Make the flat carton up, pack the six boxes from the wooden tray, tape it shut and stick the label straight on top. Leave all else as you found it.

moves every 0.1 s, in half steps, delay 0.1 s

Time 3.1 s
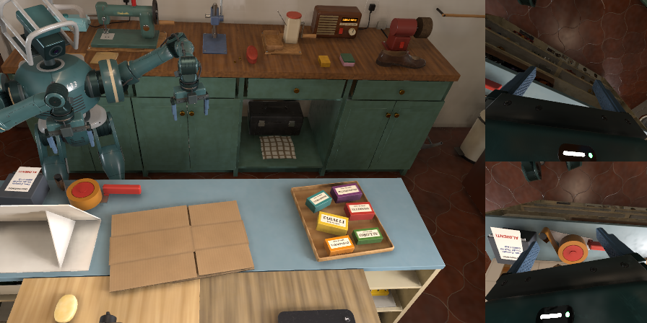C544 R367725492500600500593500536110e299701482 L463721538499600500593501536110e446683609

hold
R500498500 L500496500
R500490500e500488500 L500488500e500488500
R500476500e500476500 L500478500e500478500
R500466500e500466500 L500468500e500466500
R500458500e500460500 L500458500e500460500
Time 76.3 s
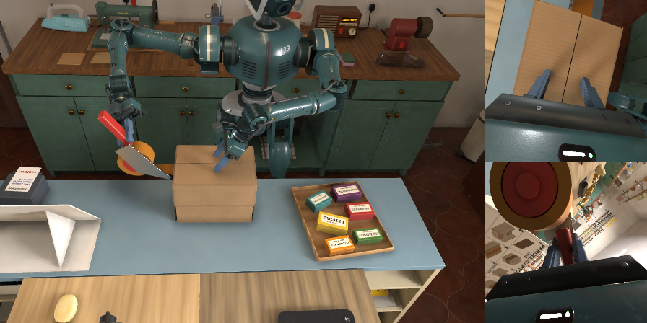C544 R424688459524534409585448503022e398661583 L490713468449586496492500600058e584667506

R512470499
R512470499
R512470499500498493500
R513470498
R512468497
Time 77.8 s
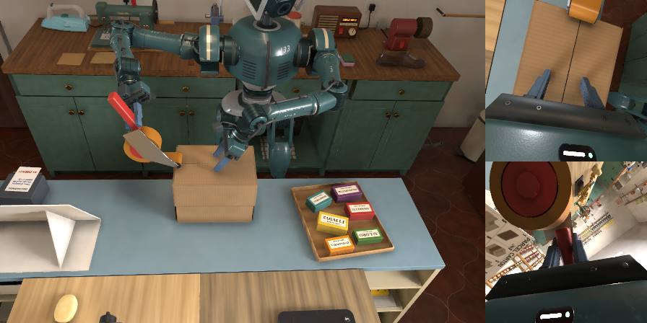C544 R433673459522535409589454504022e398661580 L490713468449586496492500600058e584668506

R534494501499500517500
R537492502500500522500
R543492500501498523500
R548490500502498528500
R553490501501500531500
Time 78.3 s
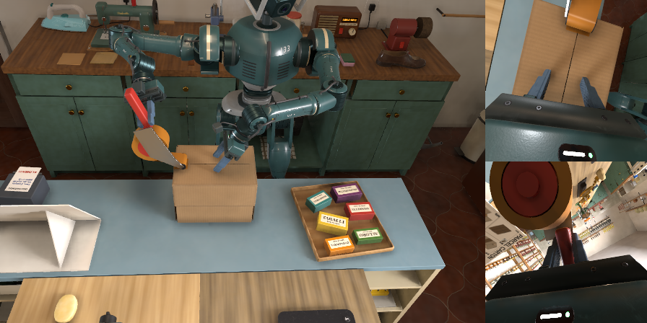C544 R444670460517537409595468504022e397665572 L490713468449586496492500600057e584668506

R553490501499500532500
R546492501499500527500
R538496499500500522500
R523500499500500514500
hold
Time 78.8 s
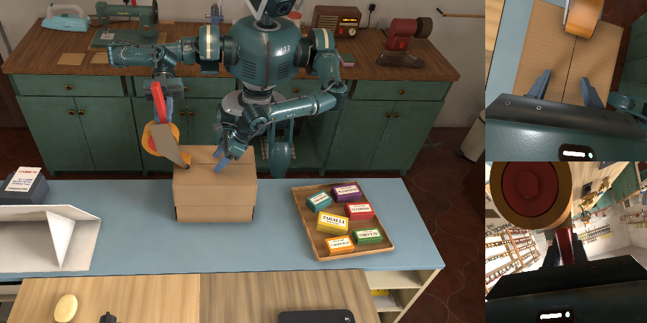C544 R455666460508538408599488504022e399672559 L490713468449586496492500600057e584668506

hold
hold
R502506499 L499494498
R504506499 L499482498
R509506499e502498489 L499464498
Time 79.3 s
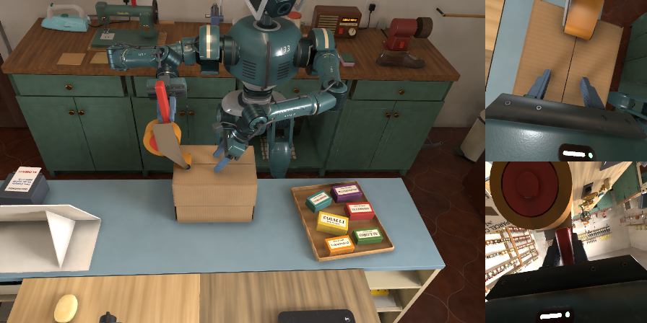C544 R456666460508538408599490504022e399672558 L490712468449586496492500600057e584668506

R511508498502500506500 L501456502497500499460
R511508498 L509460506486502500460
R512508499 L518470512474504500460
R514508500 L525482519461504499460
R516508499502500506500 L528488524457504500466e560458508
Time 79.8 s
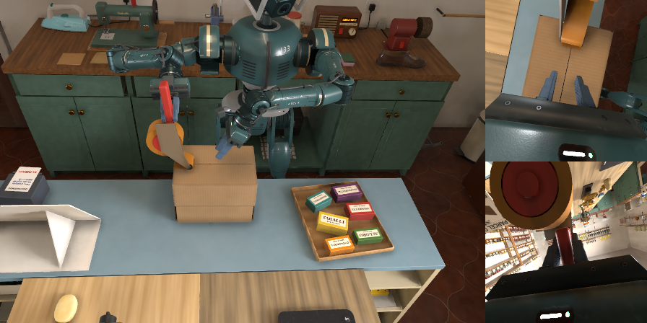C544 R459666461507538408600491504022e400673555 L492703469449585486494513599030e588662506

R514508500503500508500 L523492521464504500500
R512510499 L511496517478506500500e527492504
R511510498 L500504522484508498500e511580491
R511510498502498506500e502498492 L508502512484504498500e503650491
R511510498e506504487 L521498498484498501500e504626499
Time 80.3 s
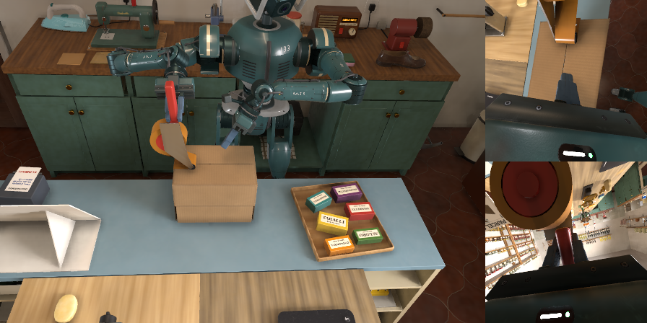C544 R462665461506538408600494504022e401674550 L496702476448578466500540592000e598671507

R512510499 L522496497481498501500e513568506
R516510499503500508500 L520492513471502500500e520544508
R524510501502500511500 L525494524458504499500e525554512
R529510500502500511500 L525496524452504500500e525564517
R531510499503500508500 L521500517452506500500e519570521
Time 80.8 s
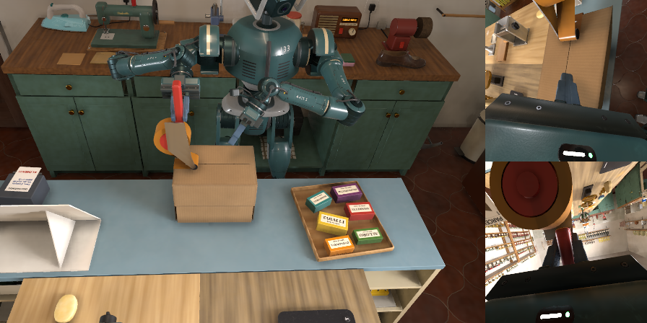C544 R467665461504538408600499504022e404675544 L503700480447564445501565576000e604687509

R528512498503500508500 L511506509451506499500e512576526
R528512498502498511500 L506514506451506499500e509584532
R529510500502498511500 L503516505451506499500e509586539
R531512499504500509500 L504514507450506500500e512586547
R531512499503500508500 L504514507450506500500e513586556
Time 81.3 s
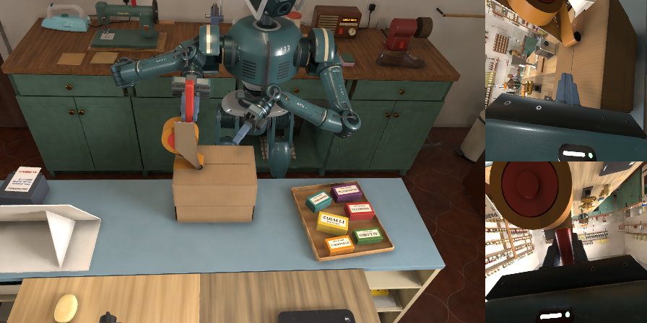C544 R474664461501538408600506504022e409676535 L505702482443535426504591540000e607708519

R531512499503500508500 L504516507452504500500e515582562
R529512500503498508500 L503518505457504500500e513572563
R532512501502498511500 L502522506466504499500e511560560
R540512500503500512500 L502530503480502499500e507550553
R552512499503500512500 L501532502e504534538
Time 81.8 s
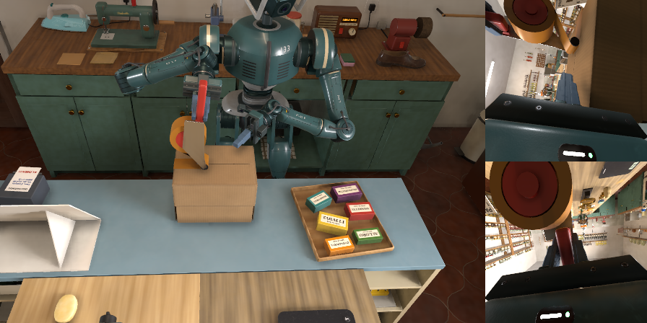C544 R482664462498538407599513504022e416676525 L505707484440510420506600508000e610726534

R559514499502500513500 L502532499e502524528
R563516501501498516500 L501524497500500500500e500518522
R566516502503498515500 L499514498e500512514
R567518499504500514500 Le500506507
R570518497504500514500
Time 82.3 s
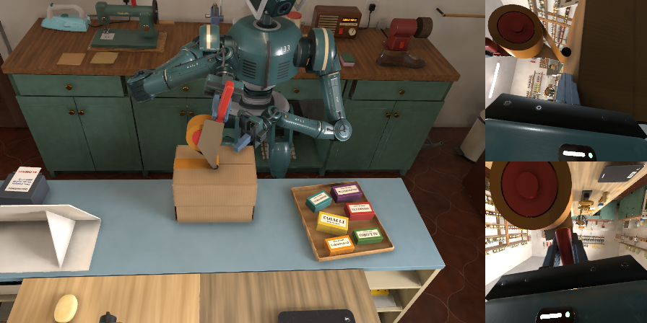C544 R496664463494536407597526503022e428674514 L506711484440508420505600506000e609730538

R571520499503498515500
R574522499502498513500
R574522499503500512500
R575522498503500512500e573470473
R575522498502500511500e564446481
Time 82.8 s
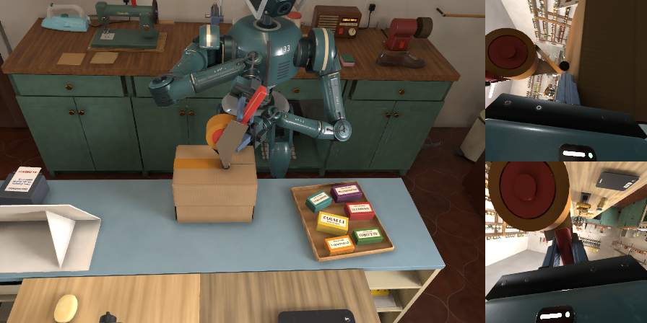C544 R516666464487534407590543503023e452668502 L506711484440508420505600506000e609730539

R574520499502500511500e566438487
R575518501504498509500e574448492
R575518501503498512500e578462494
R572520500503500515500e580468497
R569522500502500518500e580472502
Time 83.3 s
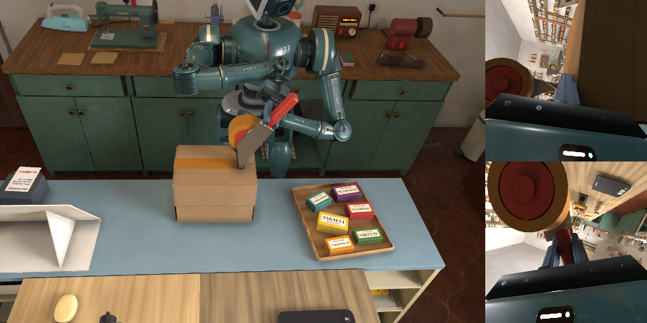C544 R535669465482531407583556502023e471654500 L506711484440508420505600506000e609730539

R568524501502498521500e581478506
R568528501503498522500e581472514
R568528501501500523500e586462522
R568528501501500523500e589462530
R566528502500498522500e587470534
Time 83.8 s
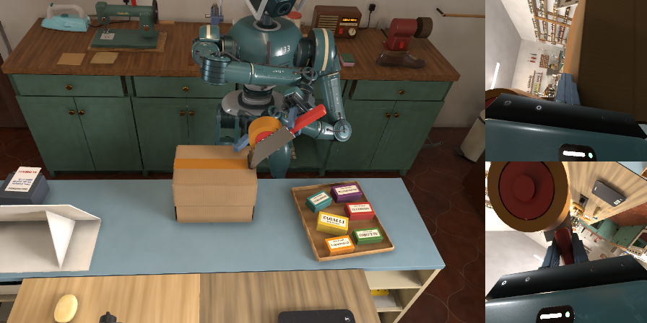C544 R553675466475525407567574502023e494646505 L506711484440508420505600506000e609730539

R562528502500498522500e580490531
R553526501501500519500
R536520500499500517500
R516520499500500514500
R499522498499500513500
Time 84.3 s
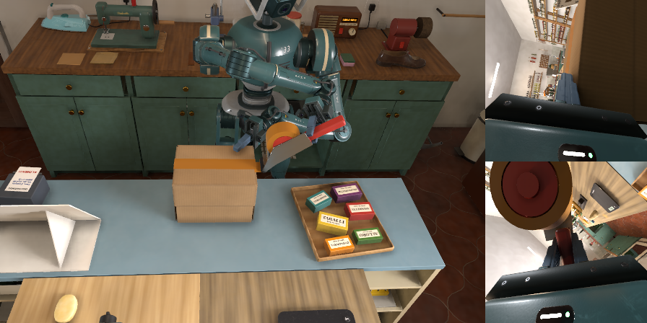C544 R565682466471521406555583502022e509647510 L506711484440508420505600506000e609730539

R490528499499500513500
R486524500499500510500
R480516499500500507500
R479510497
R479512497
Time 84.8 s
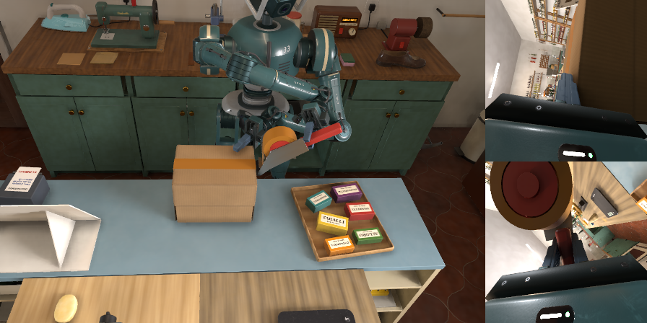C544 R562687466471519406551586501022e508649509 L506711484440508420505600506000e609730539

R484510498
R489508498
R492504498
hold
hold
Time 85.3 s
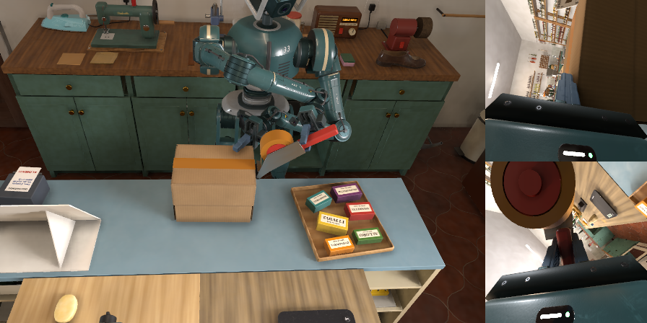C544 R560689466471519406552585502023e507650508 L505711484440508420505600506000e609730538

R493500497
R493504497
R493508497
R492510498
R487502499501502502500
R480494499501502497500
